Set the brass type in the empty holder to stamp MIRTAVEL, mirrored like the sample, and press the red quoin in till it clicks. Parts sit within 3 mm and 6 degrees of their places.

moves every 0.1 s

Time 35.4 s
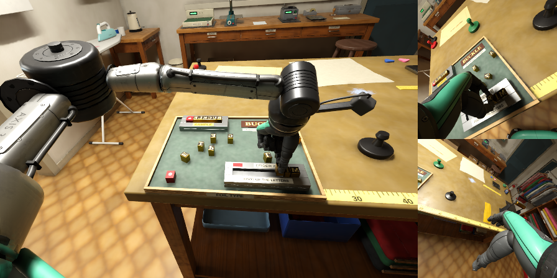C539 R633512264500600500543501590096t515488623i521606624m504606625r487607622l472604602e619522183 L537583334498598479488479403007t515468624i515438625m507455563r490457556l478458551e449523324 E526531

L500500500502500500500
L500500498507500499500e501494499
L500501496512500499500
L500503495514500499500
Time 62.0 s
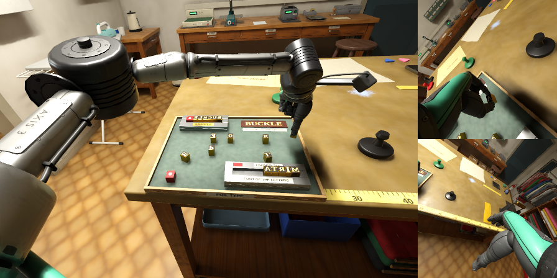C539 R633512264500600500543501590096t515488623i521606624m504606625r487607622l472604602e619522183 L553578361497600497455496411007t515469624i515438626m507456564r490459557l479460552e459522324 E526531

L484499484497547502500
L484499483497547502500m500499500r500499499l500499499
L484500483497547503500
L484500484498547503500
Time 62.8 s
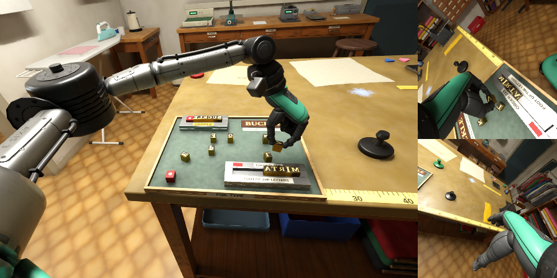C539 R633512264500600500543501590096t515488623i521606624m504606625r487607622l472604602e619522183 L538578346486599507408484536007t515469624i515438626m507455563r490458556l478458551e445530325 E526531

L484500482501548503500e510505500
L483500481501548503500e511503500
L482500482502548504500e512501500
L482500482502548503500e510500500
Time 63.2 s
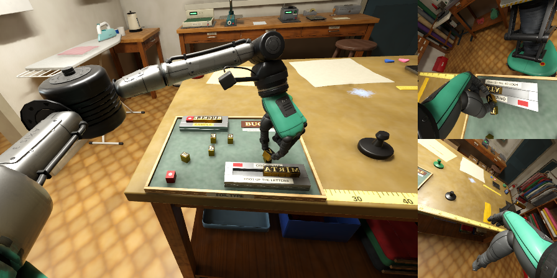C539 R633512264500600500543501590096t515488623i521606624m504606625r487607622l472604602e619522183 L532578340490598517447480582007t515469624i515438626m507455563r490458556l478458551e449532325 E526531

L483501483502545502500e506499500
L485502485502540502500
L488502488502532502500
L492502492501521502500
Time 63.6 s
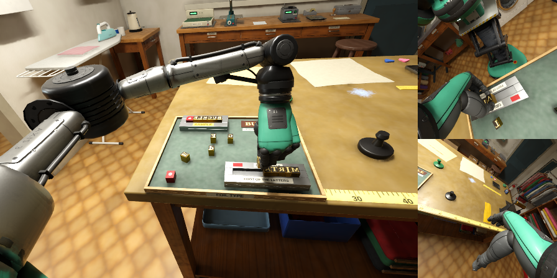C539 R633512264500600500543501590096t515488623i521606624m504606625r487607622l472604602e619522183 L525579334502597524505476597007t515469624i515438626m507455563r490458556l478458551e450532325 E526531

L496501495500511501500
hold
L499500500500501500500
hold
hold
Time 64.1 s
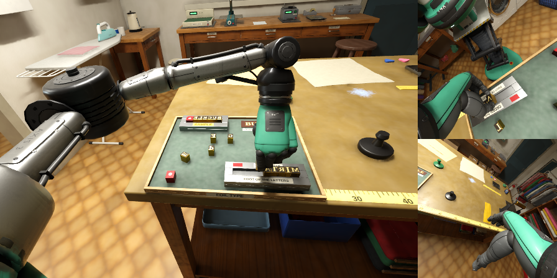C539 R633512264500600500543501590096t515488623i521606624m504606625r487607622l472604602e619522183 L525579333503597524511476596007t515469624i515438626m507455563r490458556l478458551e450532325 E526531

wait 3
L500500500
L501503500499500501500
L501505500498501501500
L500505500498501501500
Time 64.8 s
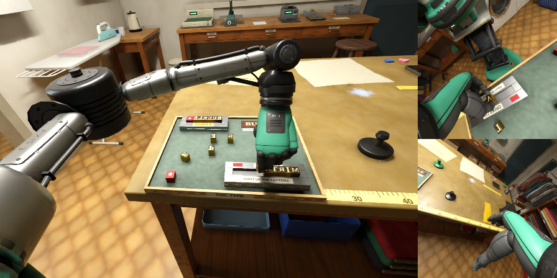C539 R633512264500600500543500590096t515488623i521606624m504606625r487607622l472604602e619522183 L525580333502597523512477597007t515469624i515438626m507455563r490458556l478458551e451533325 E526531

L500505501499500500500
L500505501
L500505500
L499505499
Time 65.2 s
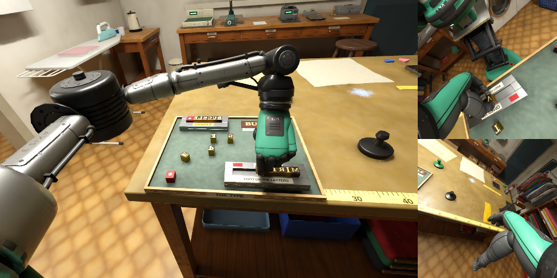C539 R633512264500600500543501590096t515488623i521606624m504606625r487607622l472604602e619522183 L525583333502598522512478597007t515469624i515438626m507455563r490458556l478458551e452534325 E526531

L499503498
L500501498
L500500498499500500500t501484495r500499500
L500500499497500500500
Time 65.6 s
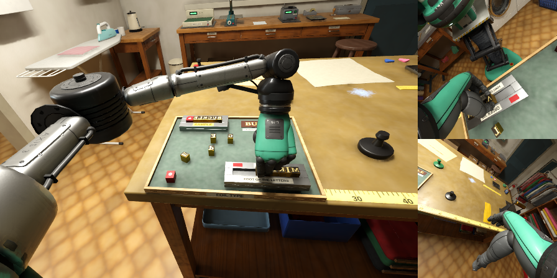C539 R633512264500600500543501590096t515488623i521606624m504606625r487607622l472604602e619522183 L525584333502598521512479597007t515469624i515438626m507455563r490457556l478458551e451535325 E526531

L500500502492500501500
L501501504487500502500e513503499
L502502505485500502500
L502503505487500501500
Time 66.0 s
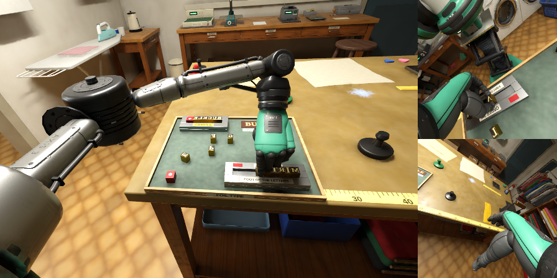C539 R633512264500600500543500590096t515488623i521606624m504606625r487607622l472604602e619522183 L525584334500600508512492599007t515469624i515438626m507455563r490457556l478458551e456536325 E526531

L502504503492500501500
L502503501
hold
L501500499
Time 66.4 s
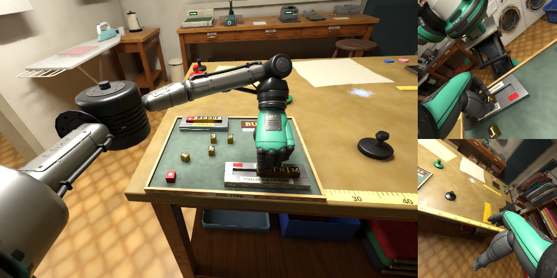C539 R633512264500600500543501590096t515488623i521606624m504606625r487607622l472604602e619522183 L526586334499600497512503599007t515469624i515438626m507455563r490457556l478458551e459538324 E526531

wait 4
Lt500491497i501510497
Lt500499500i500501500
Lt500501500i500499500
Lt500501500i500498500
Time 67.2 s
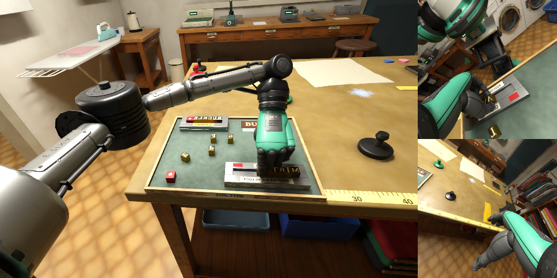C539 R633512264500600500543501590096t515488623i521606624m504606625r487607622l472604602e619522183 L526586334499600498512502599010t515470625i515437626m507455563r490457556l478458551e459538324 E526531

Lt500502500i500498500
L500500500t500502500i500498500
Lt500504500i500496500m500500502r500501502l500501501
Lm500501506r500502506l501502505
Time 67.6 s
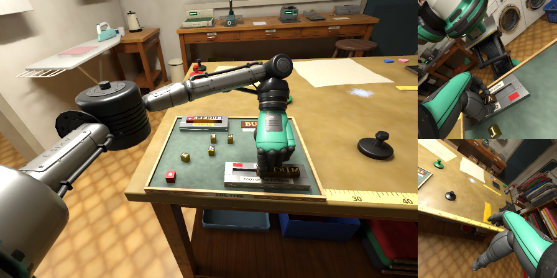C539 R633512264500600500543501590096t515488623i521606624m504606625r487607622l472604602e619522183 L526586334499600498512502599015t515474625i515433626m507455564r490458557l478459551e459538324 E526531

Lt500502500m500501504r500501504l500501504
Lm499501506r500503504l501502504
Lm499501505r500502504l501502503
Lm500500505l501501503
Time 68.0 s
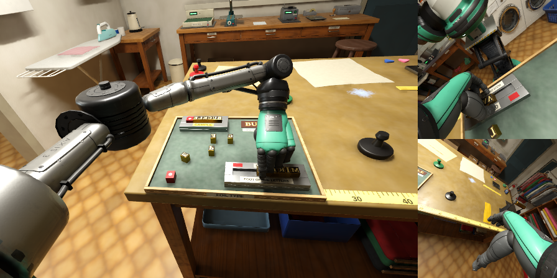C539 R633512264500600500543501590096t515488623i521606624m504606625r487607622l472604602e619522183 L526586334499600498512502599016t515475625i515431626m506457571r490461563l479461556e459538324 E526531

L500498500
L500494500m500500502r500499502l500500501
L498489500500499500500l500500501
L495486502500497500500
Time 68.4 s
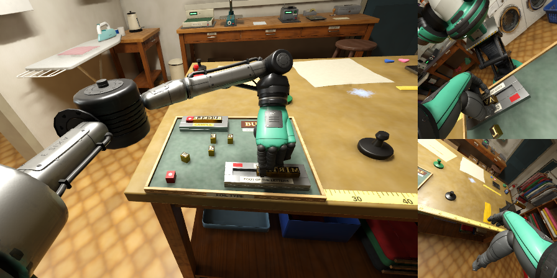C539 R633512264500600500543501590096t515488623i521606624m504606625r487607622l472604602e619522183 L526584334499600498512502599016t515475625i515431626m506457574r490460566l479462559e459537325 E526531

L487488505500492500500l500499501
L475493510500485500500
L463497514500477500500e451499501
L453499519500470500500e439498496
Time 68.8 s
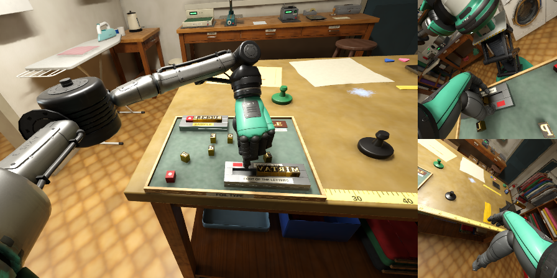C539 R633512264499600500543501590096t515488623i521606624m504606625r487607622l472604602e619522183 L513580339499600498484502599016t515475625i515431626m506457574r490460566l479461560e445536325 E526531

L448499521500466499500e434500489
L446499521500465499500e436500483
L447500520500466500500e441499478
L449501520501467501500
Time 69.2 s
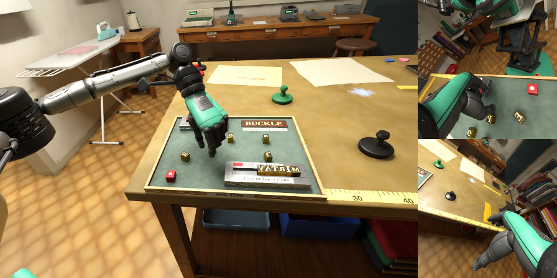C539 R633511264500600500543501590096t515488623i521606624m504606625r487607622l472604602e619522183 L491580348501600499438501578016t515475625i515431626m506457574r490460566l479461560e418536318 E526531

L456503518501471501500
L466506514500478500500
L477507509500486500500
L489506505500493500500
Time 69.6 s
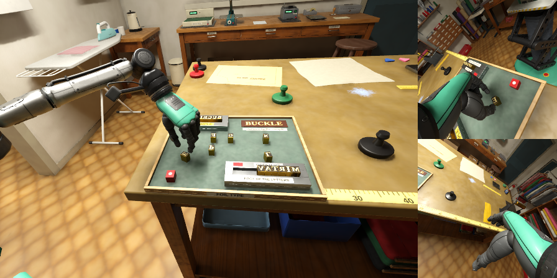C539 R633511264500600500543500590096t515488623i521606624m504606625r487607622l472604602e619522183 L478582353500600500418501558016t515475625i515431626m506457574r490460566l479461560e404536310 E526531

L497505502
hold
hold
hold
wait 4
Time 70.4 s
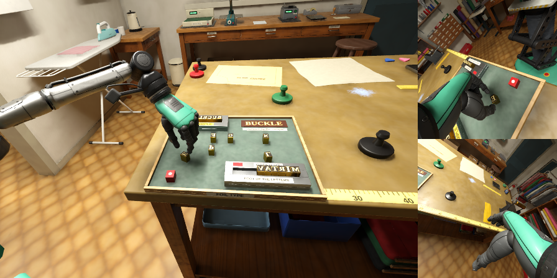C539 R633511264500600500543501590096t515488623i521606624m504606625r487607622l472604602e619522183 L477583354500600499417501556016t515475625i515431626m506457574r490460566l479461560e404536309 E526531

L501503498
L502507496501500501500
L501509497
L500510499
